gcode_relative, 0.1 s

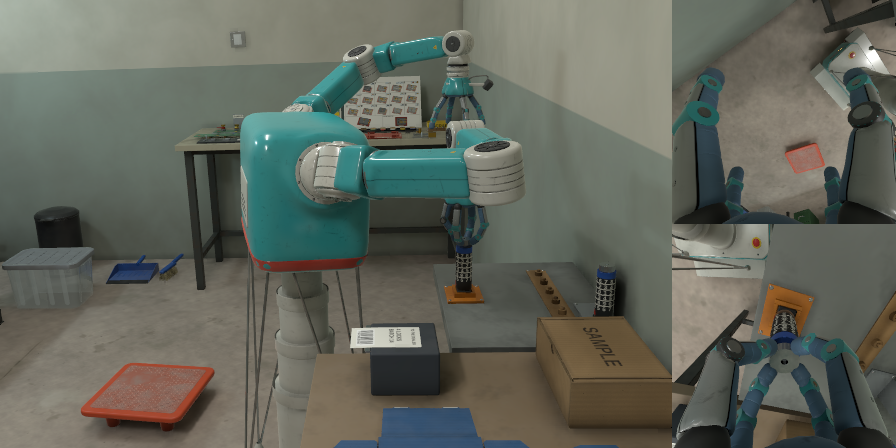R 319 -226 130, 0 0 -100, 73 -68 0, 23, tips 0 -18 122, 18 0 123, 0 19 123, -18 0 122. L 489 275 295, 0 0 -100, 0 -100 0, 126, tips 0 73 123, 73 0 123, 0 -73 123, -73 0 123. Base. Camera -206 -1588 583, 18 95 -28, 98 -19 -4

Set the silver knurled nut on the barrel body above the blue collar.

T1 G91 G1 X0.0 Y0.0 Z0.0 A0.0 B0.0 C-10.1 S8.2
T1 M100 (thumb) 0.0 1.3 -0.5
T1 M100 (index) -1.8 0.0 -1.3
T1 M100 (middle) 0.0 -1.6 -1.2
T1 M100 (ring) 1.7 0.0 -1.2
